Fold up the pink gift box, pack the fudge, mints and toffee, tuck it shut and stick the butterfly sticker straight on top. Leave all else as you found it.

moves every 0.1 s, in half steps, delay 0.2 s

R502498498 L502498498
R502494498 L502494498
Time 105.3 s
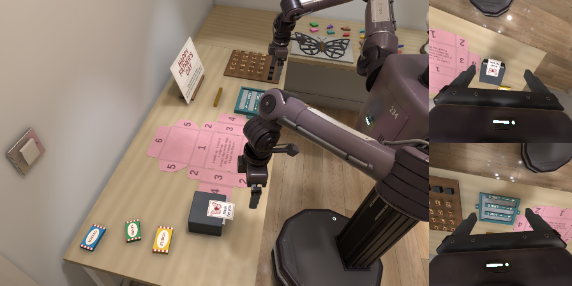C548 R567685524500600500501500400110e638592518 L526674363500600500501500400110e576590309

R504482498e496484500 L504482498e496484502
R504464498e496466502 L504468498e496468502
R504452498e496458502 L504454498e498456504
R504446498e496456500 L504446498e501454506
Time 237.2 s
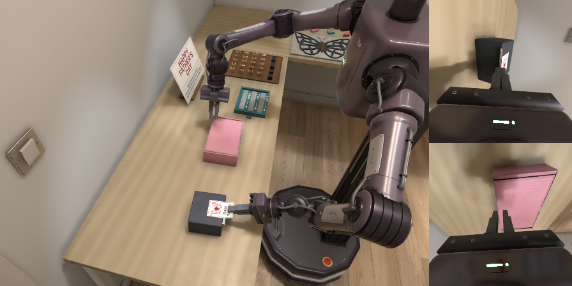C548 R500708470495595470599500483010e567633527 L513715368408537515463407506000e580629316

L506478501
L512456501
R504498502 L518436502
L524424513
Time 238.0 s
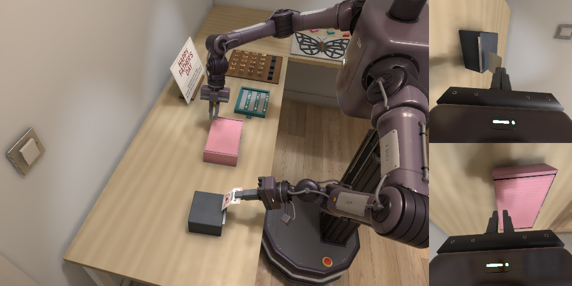C548 R500707470495595470599500483010e567633527 L518696376409538515463407506000e584620312

L497506631500502500500e450612570
L497506631e482618575
L501508629e510622583
L501506629e529620595
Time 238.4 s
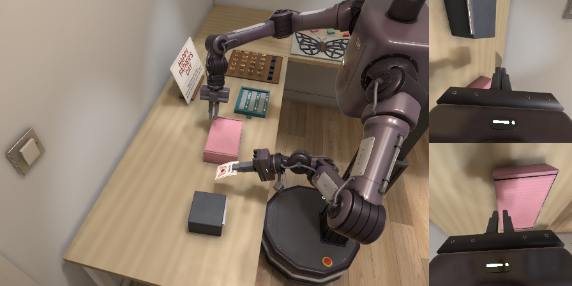C548 R500708470495595470599500483010e567634527 L516698409409538516463407506000e575645326

L499506631e545614608
L499506631e558600618
L499504627e565582623
L499504613e564560617
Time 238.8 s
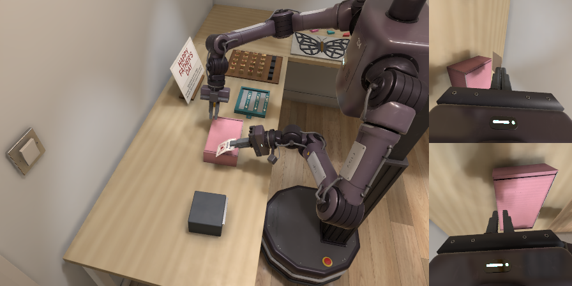C548 R500708470495595470599500483010e567633527 L515700434409538515463408506000e584670350

L499504595e544538602
L500502568e516518571
L501500544
L501498522
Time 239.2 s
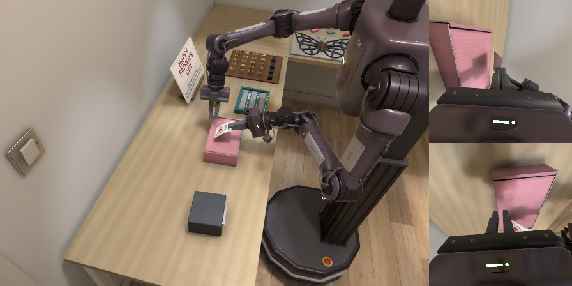C548 R500708470495595469599500483010e567633527 L515701454409538515463408507000e594679372

hold
hold
hold
hold
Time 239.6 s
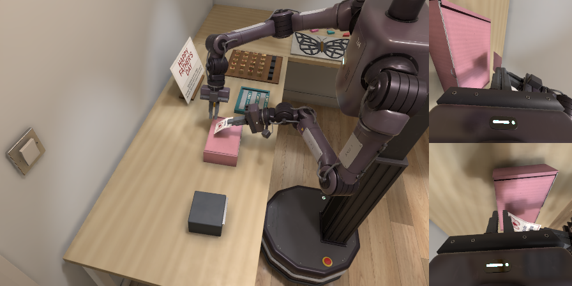C548 R500708470495595469599500483010e567633527 L514701457409538516463407507000e594680374

hold
hold
L502500498
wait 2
L502498498
hold
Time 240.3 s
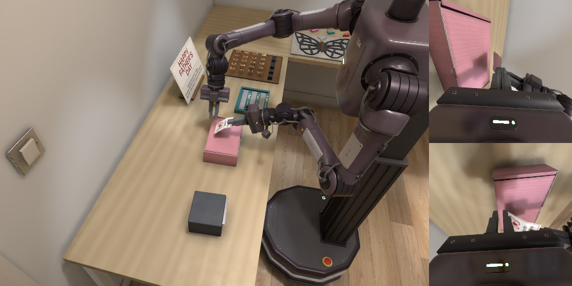C548 R500708470495595469599500483010e567633527 L514701457409538516463407507000e594680374

L502508498
L502524498
L502532500
L502528500
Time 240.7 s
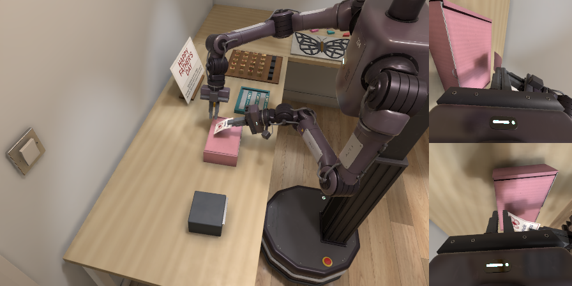C548 R500708470495595469599500483010e567633527 L514705457409538516463407507000e594680374

L504520500
L508516497
R507502489504500500500 L510514497
R515510472512500499500 L510514497
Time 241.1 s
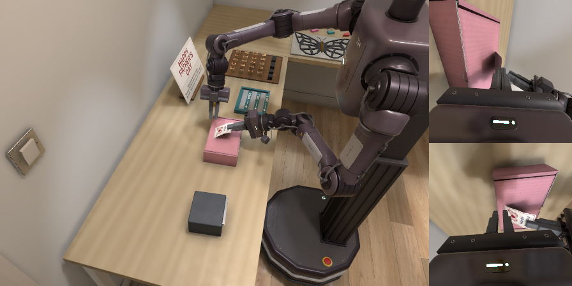C548 R500708470495595469599500483010e567633527 L515709457409538516463407507000e595680374

R519514459518500498500e478490464 L510514497
R521514455518500498500e473480461 L510516497
R521514455518500498500e473478455 L510518497
R521514457518500496500e471480445 L510518497
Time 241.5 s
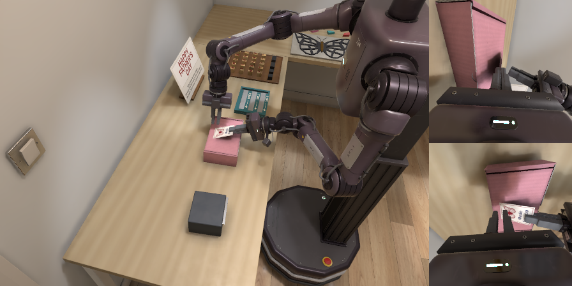C548 R503711463496598480599500483010e563632521 L517713457409538516463407507000e597680374

R516520468514500496500e478484452 L508514499
R510530485e488496469
R504530498
R502522502
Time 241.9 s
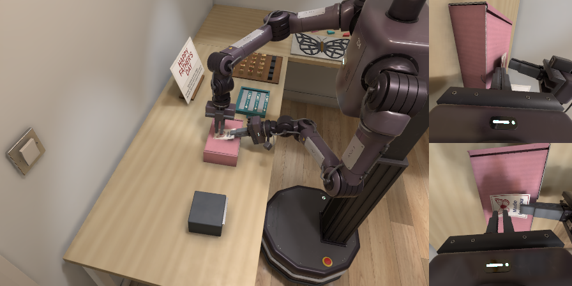C548 R506717456499599490599500483010e559629512 L518716456409538516463407506000e597680374

R502512502
R502508500
hold
R502508502
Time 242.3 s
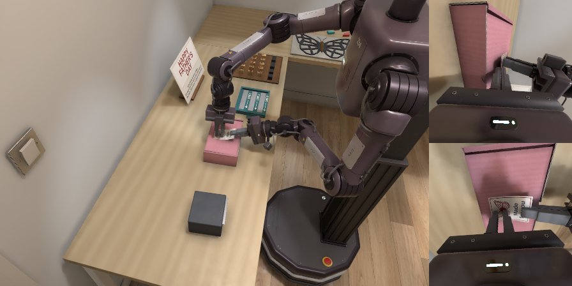C548 R506718456499599489599499483010e559630511 L518716456409538516463407507000e597680374

hold
hold
L504496500500500502510
hold
L504498500
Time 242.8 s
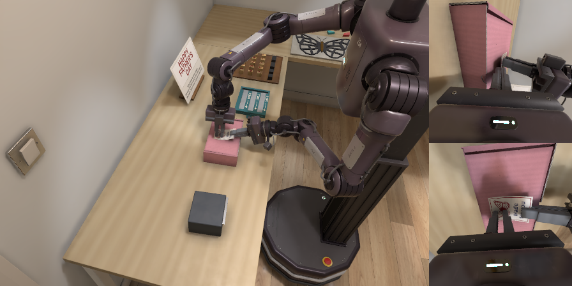C548 R506718456499599489599499483010e559630511 L518716456409538516463407506000e597680374

hold
hold
hold
hold
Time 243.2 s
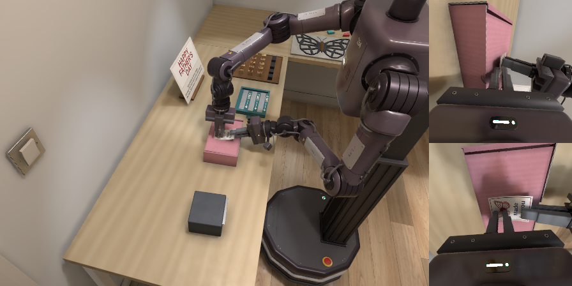C548 R506718456499599489599499483010e559630511 L518716456409537516463407506010e597680374

hold
L508500499
L518498496
L533486490500500498503
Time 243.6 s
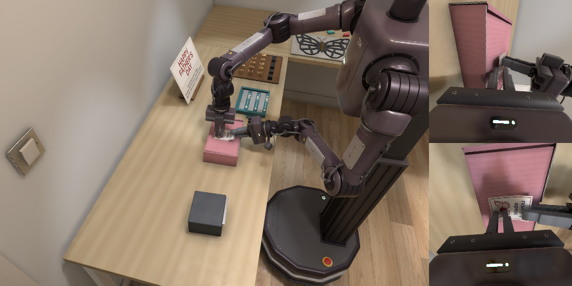C548 R506718456498599489599500483010e559630511 L518716456408537516464407506010e598680374

L547470485500500496500e532500480
R502500502 L547462472499500492511e554498476
R504486502 L537460457497500488500e559496467
R514476498 L530460448496500484509e552492464
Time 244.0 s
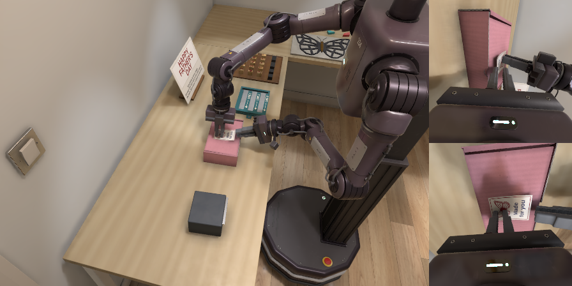C548 R506718456498599489599500483010e559630511 L526712454410540516461408507019e605680370

R532472494e502488520 L526458443496500480500e551488468
R543484493e503486524 L519468456498500484500e534490478
R547504492e504494518 L512486479e511496491
R536518494 Le498500502
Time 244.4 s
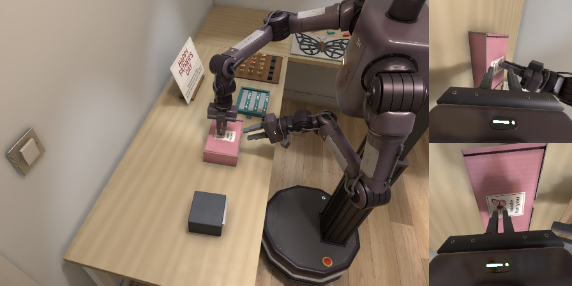C548 R512714455498599489599500483010e560627516 L533702442416553515448415509030e616678362

R516522498
R506520499
R504514500
R502508500 L502498500
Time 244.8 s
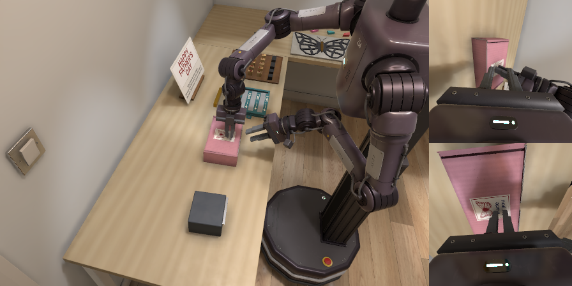C548 R516718454498599489599500483010e561629517 L533702441416553515448415509030e616678362

R502506500
hold
hold
hold
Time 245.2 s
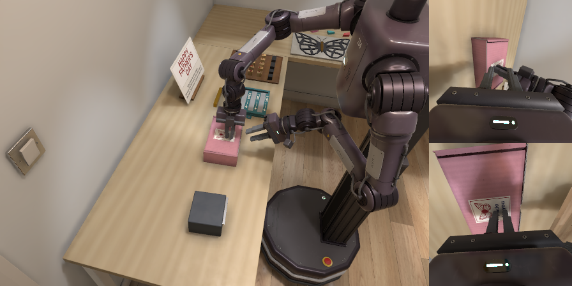C548 R516719454498599489599500483010e561629517 L533702441416553515448415509030e616678362

R505470507500500504504 L490490463498500496520
R508438517501500508521e504466536 L477480426497500494540
R512432537502502516500e515460559 L476474412499500494500
R523446556503502524540 L480476418499500494500
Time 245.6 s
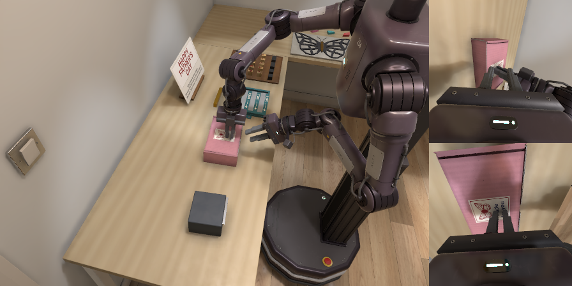C548 R517714456496599490599502483010e561626521 L531701436417554515447416510030e615675355

R526456569501502528500 L490486451500500496500
R525458576501502530540 L496494486
R524464572501500528531 L500498502
R521472560503500524500
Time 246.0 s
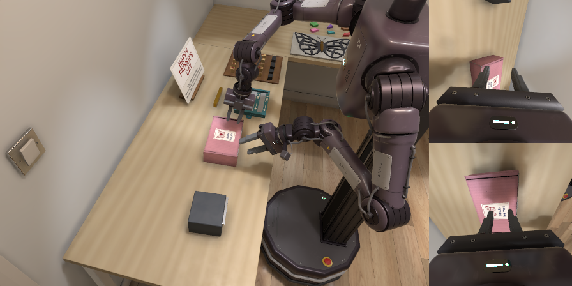C548 R521703468478597492596521481046e572621541 L527697421419557515444418510063e612670343

R515480541502502516500
R509486523501500510500
R505494509501500506500
R502498502
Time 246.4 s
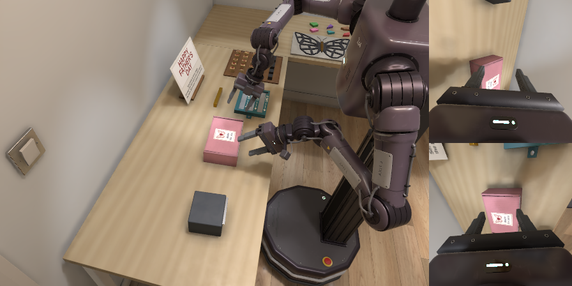C548 R525697480462592493591536481070e582619551 L527697422419557514444418510070e612670343

hold
hold
hold
hold
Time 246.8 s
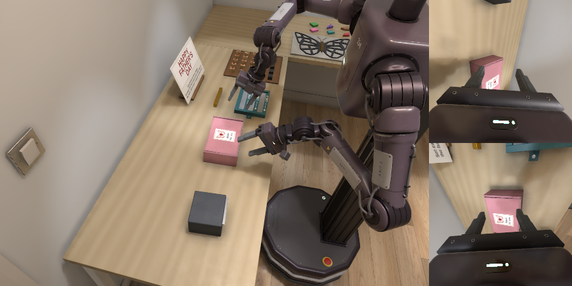C548 R525697481461592493591537481070e583619552 L527697422419557514444418510070e612670343

hold
R502500498
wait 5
R502498498
hold
hold
